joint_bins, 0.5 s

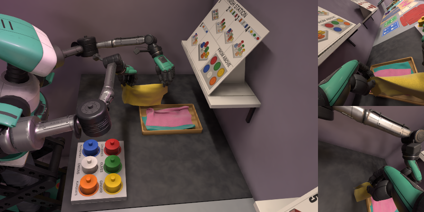R joints 114 0 -89 87 -103 57 -142, 464 239 950, 4 6 -100, 56 82 7, 0, tips 16 43 122, 21 58 125, 4 57 124, -12 53 122, -28 54 109. L joints 93 51 -63 72 109 -67 -42, 655 238 956, 13 -17 -98, -52 83 -21, 0, tips 16 -42 122, 22 -57 126, 5 -57 124, -13 -51 122, -28 -53 109. Torso joints 158. Base. Camera 444 -816 1694, 14 76 -64, 99 -11 10

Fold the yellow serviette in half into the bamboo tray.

131 132 129 139 125 130 136 1 128 128 128 128 128 128 128 128 128 128 128 128 128 128 128 129 135 128 142 126 130 136 0 128 128 128 128 128 128 128 128 128 128 128 128 128 128 128 128 97 112 128
